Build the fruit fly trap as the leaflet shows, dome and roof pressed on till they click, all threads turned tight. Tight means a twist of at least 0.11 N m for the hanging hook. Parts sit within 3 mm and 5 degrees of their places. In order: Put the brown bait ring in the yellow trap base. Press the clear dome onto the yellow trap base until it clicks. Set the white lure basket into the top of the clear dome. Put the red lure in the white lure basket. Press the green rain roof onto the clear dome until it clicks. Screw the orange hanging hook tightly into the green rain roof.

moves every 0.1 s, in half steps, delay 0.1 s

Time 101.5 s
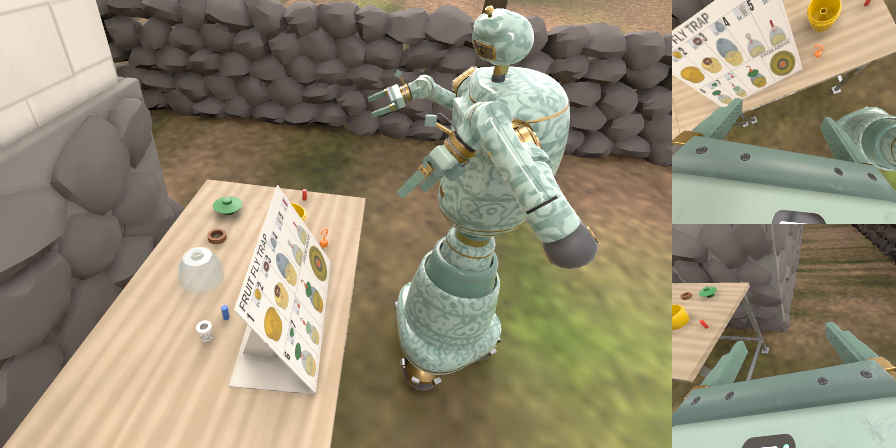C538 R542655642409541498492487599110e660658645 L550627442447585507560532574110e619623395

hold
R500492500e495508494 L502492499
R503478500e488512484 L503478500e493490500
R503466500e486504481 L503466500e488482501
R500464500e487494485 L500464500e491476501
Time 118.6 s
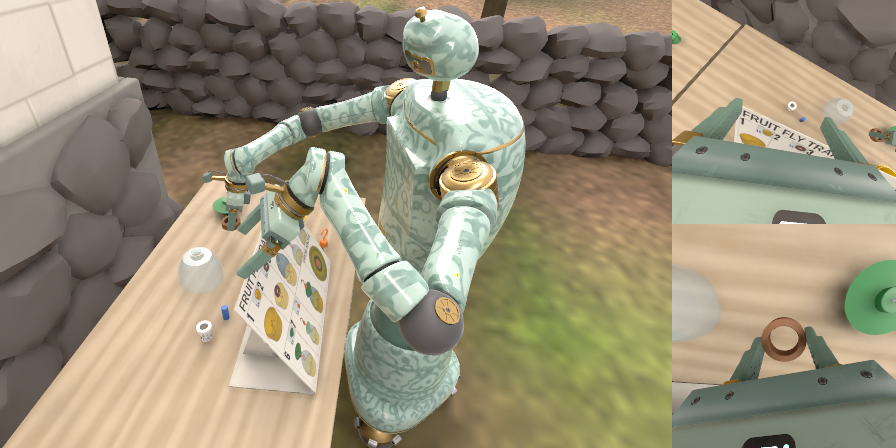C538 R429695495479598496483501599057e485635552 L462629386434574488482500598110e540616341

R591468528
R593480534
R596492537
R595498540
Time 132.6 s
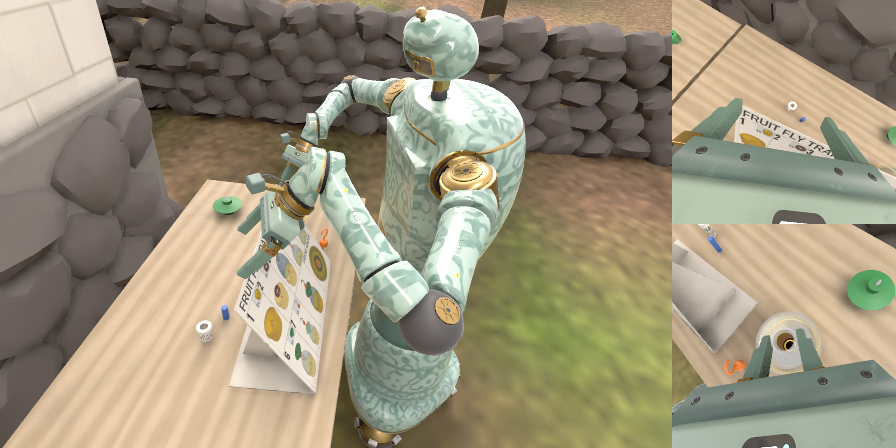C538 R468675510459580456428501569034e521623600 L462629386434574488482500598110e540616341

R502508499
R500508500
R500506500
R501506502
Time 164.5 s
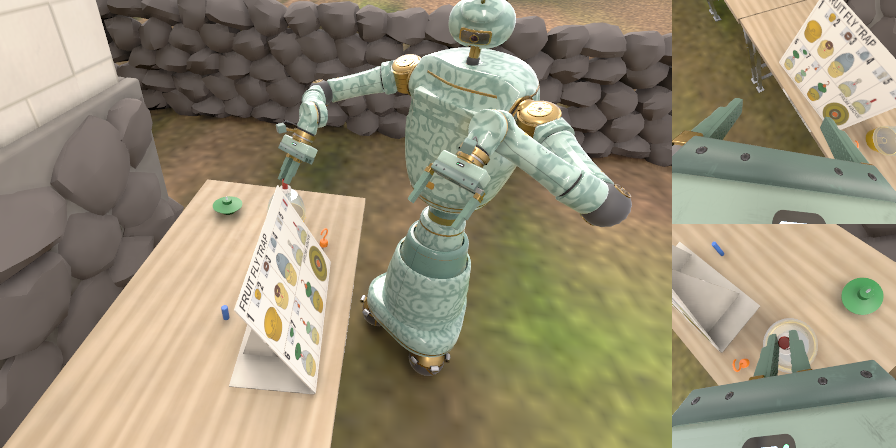C538 R466666509461583459428500569016e493630604 L558629422449574457436500577110e648616421

R501508502
R500508500
R502510499
R502510499
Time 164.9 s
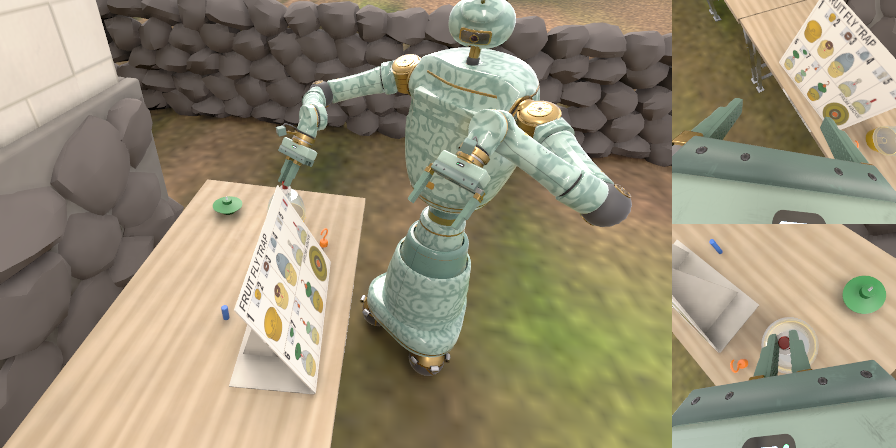C538 R466668509461583459428500569016e493631604 L558629422449574457436500577110e648616421

R501508502
R501508502
R501508502
hold
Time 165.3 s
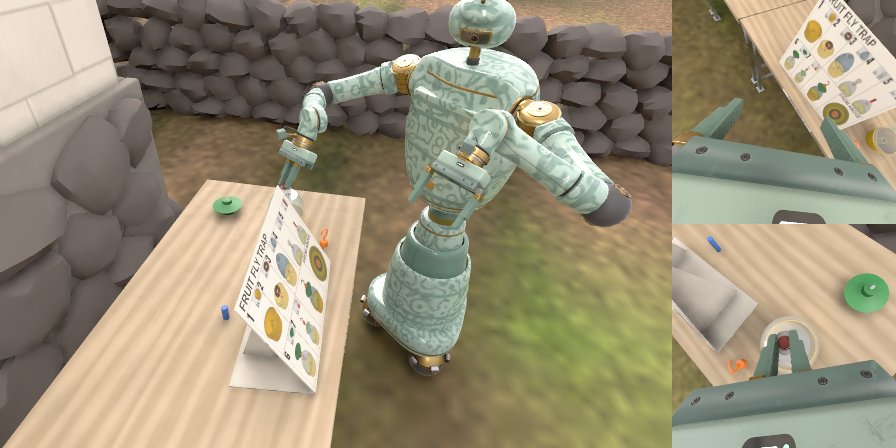C538 R467670509461583459428500569016e493632604 L558629422449574457436500577110e648616421

hold
R500500500500500500500
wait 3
R500500500500500500516
hold
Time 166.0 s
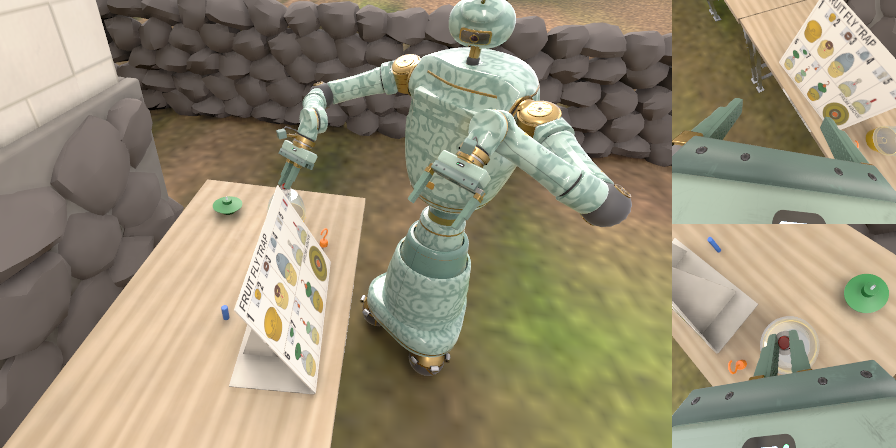C538 R466670509460582459428500569016e493632604 L558629422449574457436500577110e648616421

hold
hold
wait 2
R497496502
R491494504500502500500
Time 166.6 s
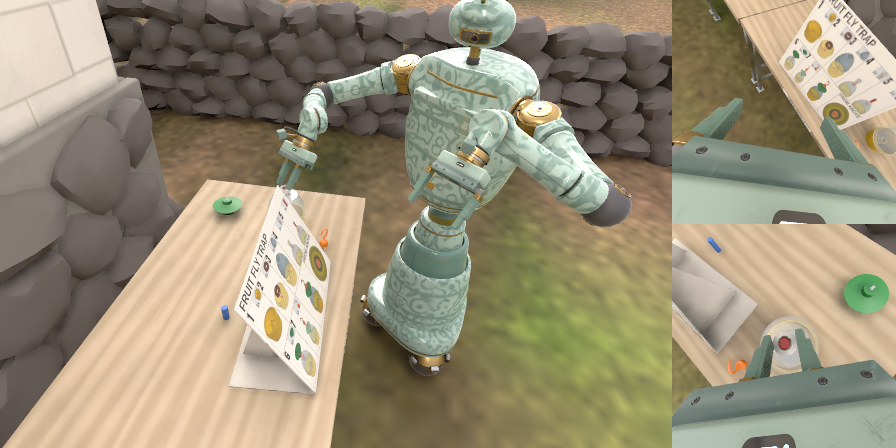C538 R466670509460582459428500569032e493632604 L558629422449574457436500577110e648616421

R473490510500506500500
R454488518498510501524
R433496526497514502500
R419508531498518504500
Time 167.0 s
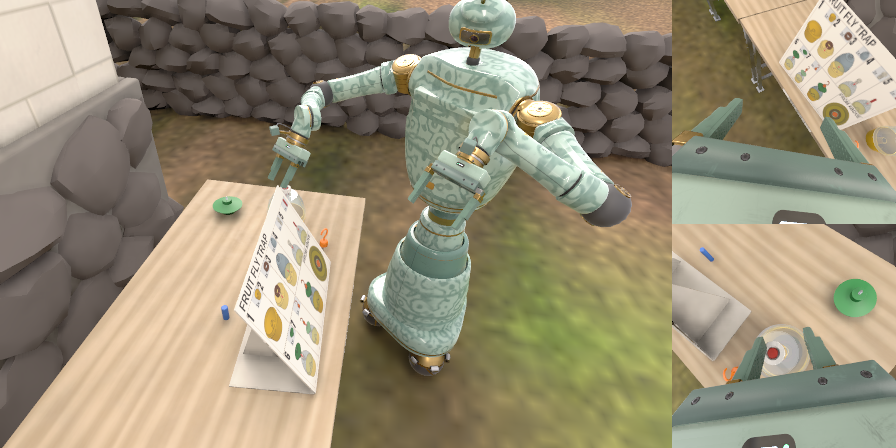C538 R459669512458582461432500573056e493631605 L558629422449574457436500577110e648616421

R415524532498520504500
R413534533498522504500
R416540533498522504500
R415544532496522505500
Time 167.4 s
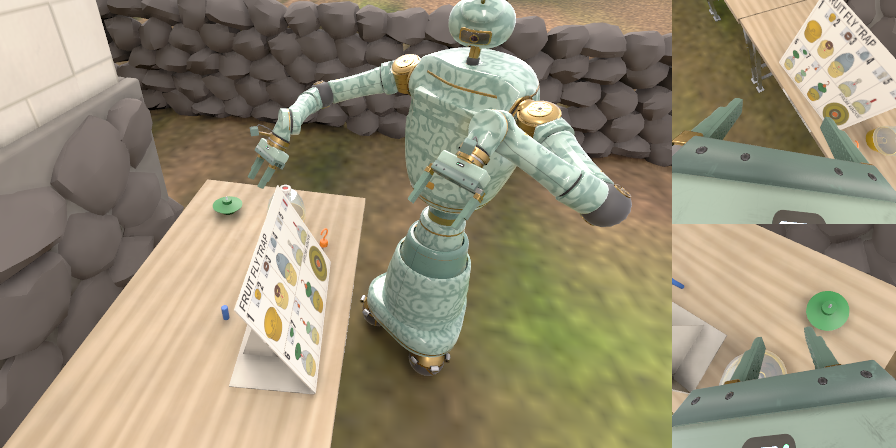C538 R441674519451580467443500582056e493631605 L558629422449574457436500577110e648616421

R416544531496522505500
R417544532496522505500
R429540529498518504500
R441534525498514504500
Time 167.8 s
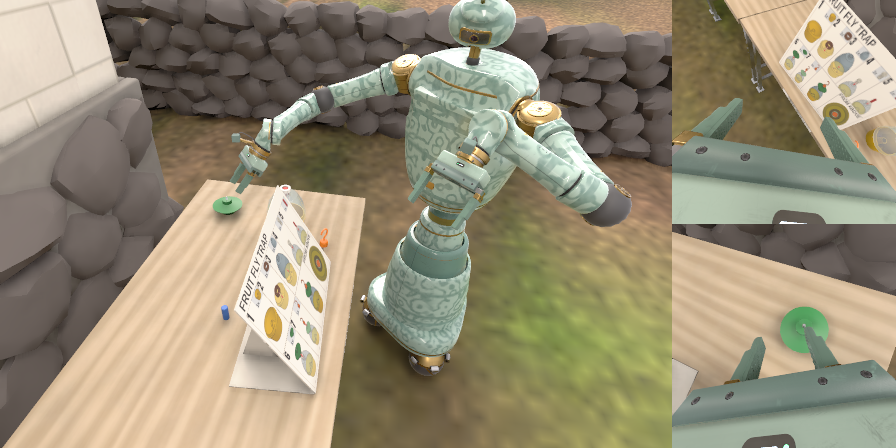C538 R423684526444578473457500590056e494634601 L558629422449574457436500577110e648616421

R457522516498510504500
R473514510500506503500
R486506505
R494502502
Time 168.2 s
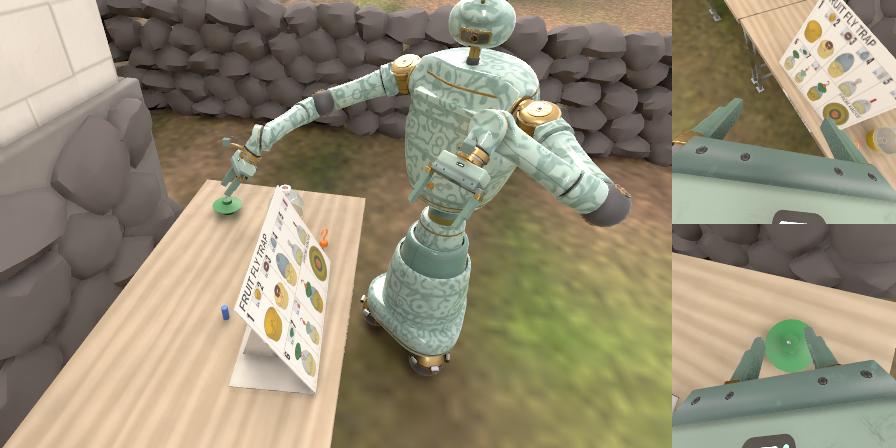C538 R415688529441577476462500593056e494636597 L558629422449574457436500577110e648616421

hold
hold
hold
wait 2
R501510502
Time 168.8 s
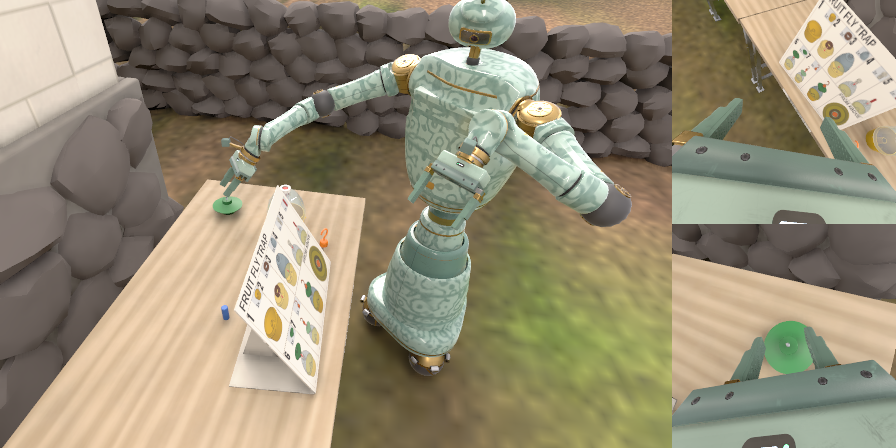C538 R415689529441577476462500593056e494636596 L558629422449574457436500577110e648616421

R503520500
R503534500
R502540503498500501500
R502538503
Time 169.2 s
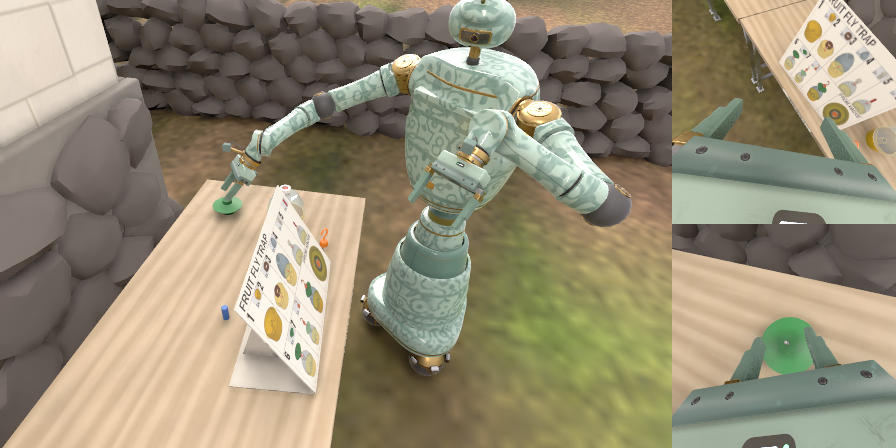C538 R415694529441577476462500593056e495637595 L558629422449574457436500577110e648616421

R501530502
R500518500
R500508500
hold
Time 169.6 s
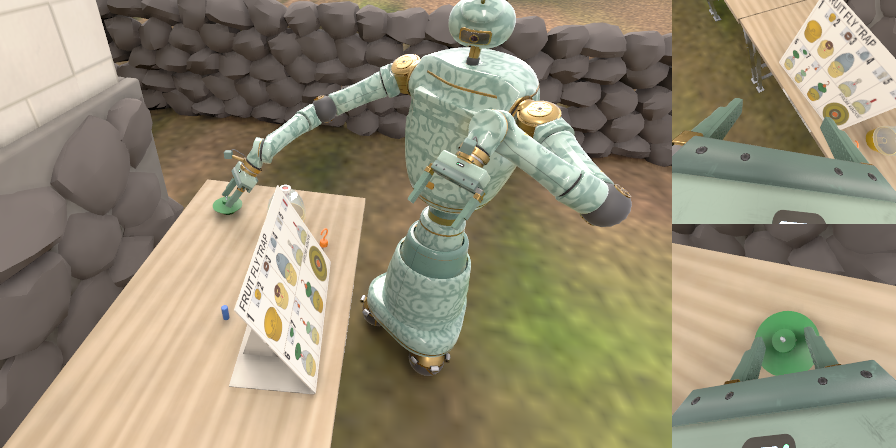C538 R415700529441577476462500593056e496640594 L558629422449574457436500577110e648616421

hold
R501498502500500500470
hold
hold
hold
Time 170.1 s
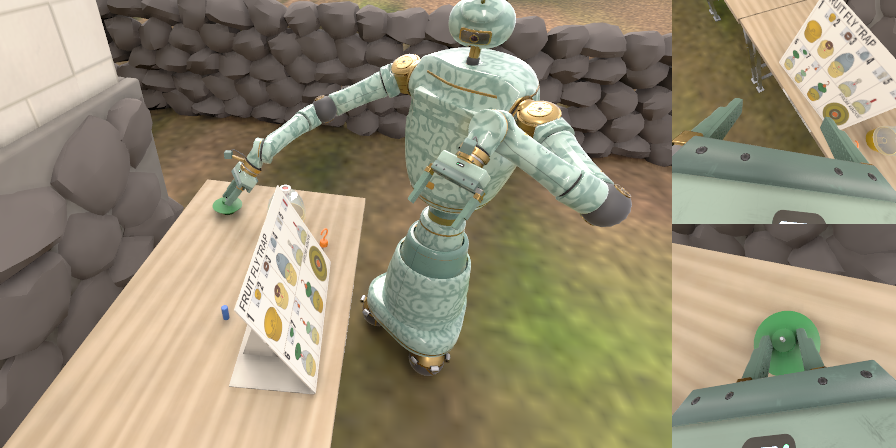C538 R415700529441577476462500593036e496640594 L558629422449574457436500577110e648616421

hold
R500502500
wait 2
R503494500500500500500
R507480500500498500500
R520460498500494500500
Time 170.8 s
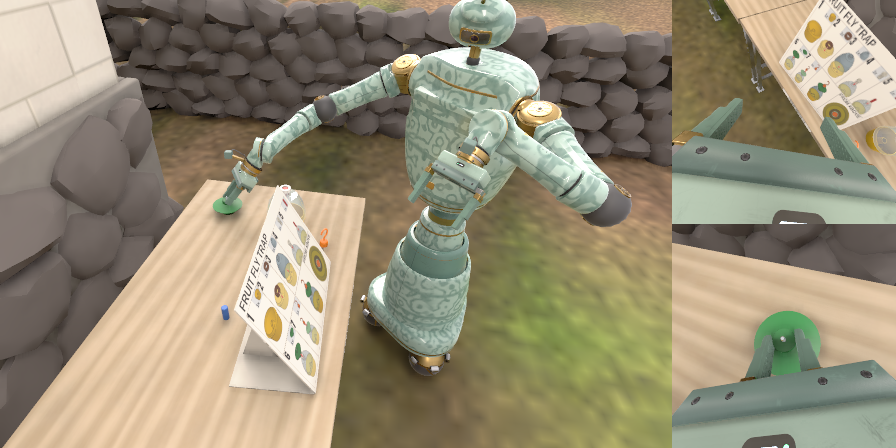C538 R415699529441577476462500593030e496640594 L558629422449574457436500577110e648616421

R536444496500488500500
R554430496500482500500
R565422495500478500500
R574418494500476500500
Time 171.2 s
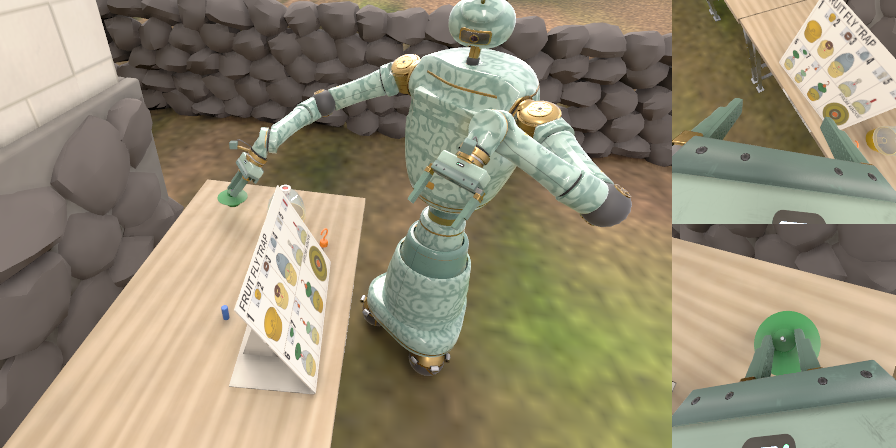C538 R422689528442577471455500589030e495637603 L558629422449574457436500577110e648616421

R579418493500474500500
R579418493500472500500
R577420491502474499500
R570428494502476499500
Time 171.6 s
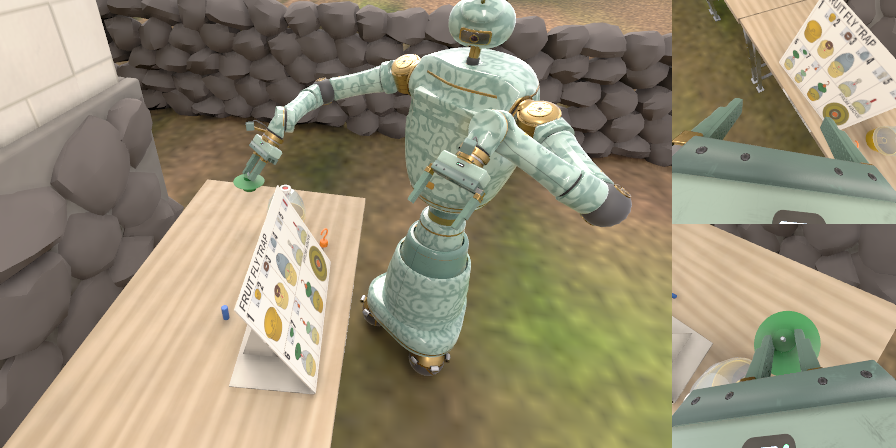C538 R438672527448576461440500580030e495630615 L558629422449574457436500577110e648616421

R560440494499480498500
R544456496499486498500
R528470497
R516482498500496500500
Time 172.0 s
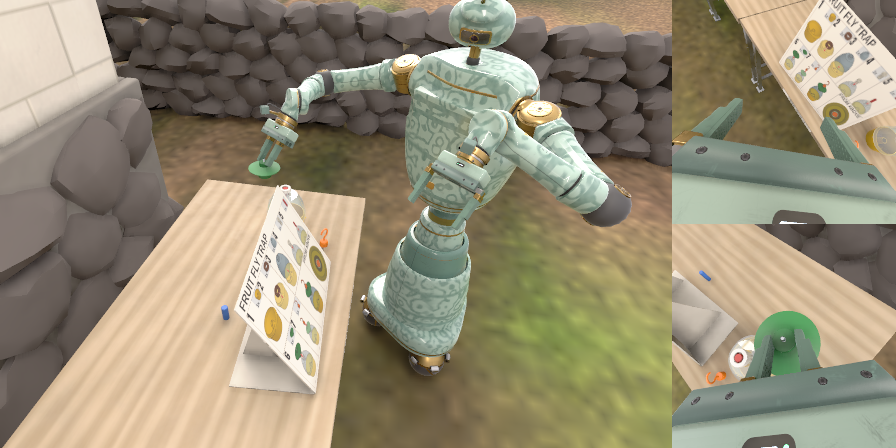C538 R450659526454576454429500571030e495625620 L558629422449574457436500577110e648616421

R509490499
R503496500500500500500
hold
hold
